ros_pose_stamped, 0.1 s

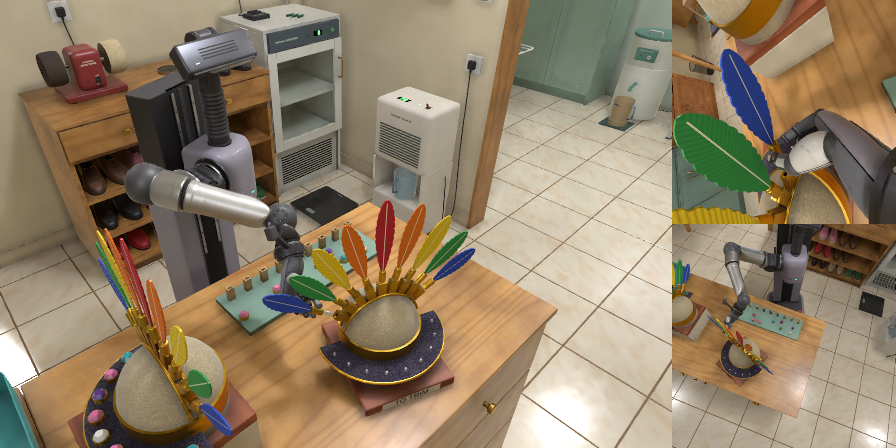R 569 -416 166, 93 -32 -17, -31 -47 -83, 3, tips 13 27 104, 13 49 105, 6 38 53, -8 36 47. Base. Camera 892 -985 839, -35 73 -58, 90 43 -1
pose: {position: {x: 0.5694, y: -0.4164, z: 0.1657}, orientation: {x: -0.604, y: 0.469, z: -0.609, w: 0.211}}
gripper: {position: 0.0032}
thumb: {thumb_x: 0.0126, thumb_y: 0.0274, thumb_z: 0.1043}
index: {index_x: 0.0133, index_y: 0.0487, index_z: 0.1050}
middle: {middle_x: 0.0057, middle_y: 0.0376, middle_z: 0.0532}
ring: {ring_x: -0.0082, ring_y: 0.0356, ring_z: 0.0467}
base: {forward: 0.0000, left: 0.0000, turn_left: 0.000}

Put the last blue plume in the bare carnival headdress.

pose: {position: {x: 0.5706, y: -0.4144, z: 0.1630}, orientation: {x: -0.597, y: 0.468, z: -0.614, w: 0.217}}
gripper: {position: 0.0004}
thumb: {thumb_x: 0.0136, thumb_y: 0.0387, thumb_z: 0.1010}
index: {index_x: 0.0150, index_y: 0.0387, index_z: 0.1014}
middle: {middle_x: 0.0057, middle_y: 0.0376, middle_z: 0.0530}
ring: {ring_x: -0.0082, ring_y: 0.0356, ring_z: 0.0466}
